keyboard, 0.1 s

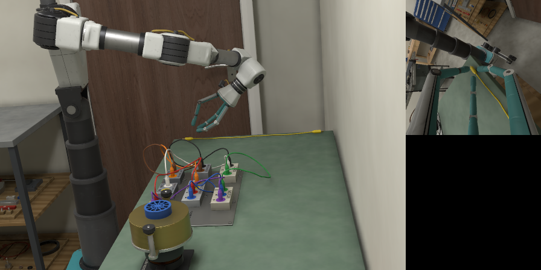R -87 618 1979, -77 64 3, 64 77 -3, 22, tips 0 -17 200, 15 9 199, -15 8 199. Base. Camera 664, -3 31 95, 99 11 0

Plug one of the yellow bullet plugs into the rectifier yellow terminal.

> a3 f2 s1
